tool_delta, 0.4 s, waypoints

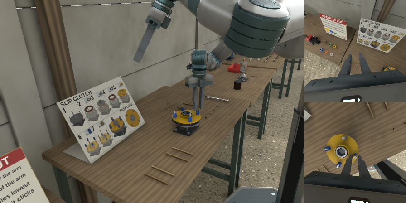R 212 503 1090, -1 100 -1, 96 1 29, 22. L -55 161 778, -48 88 3, 8 0 100, 28. Base. Camera 628, -2 39 92, 100 5 0

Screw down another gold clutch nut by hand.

R501499499499500396500 L500500500 B500500500
